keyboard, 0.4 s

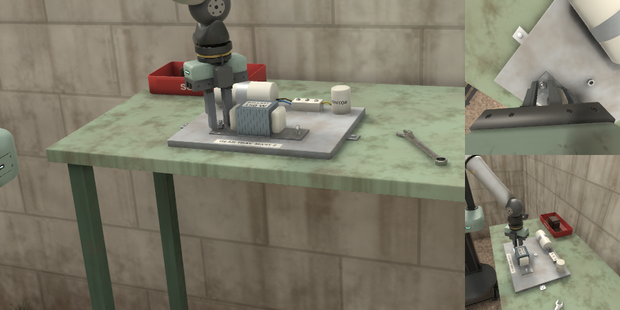R -61 474 1388, 0 100 0, 91 0 42, 20. Camera 1388, -3 37 93, 100 8 0

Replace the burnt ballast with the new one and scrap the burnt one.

> q50
